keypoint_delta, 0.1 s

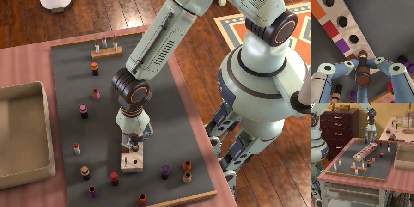R -49 977 615, 1 100 0, 53 0 -85, 16, tips 0 -16 146, 15 9 146, -13 8 146. Base. Camera 1073, 1 79 61, 100 -2 0

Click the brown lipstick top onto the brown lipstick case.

R501514500498500504502500496t500527484i469480475m532482474
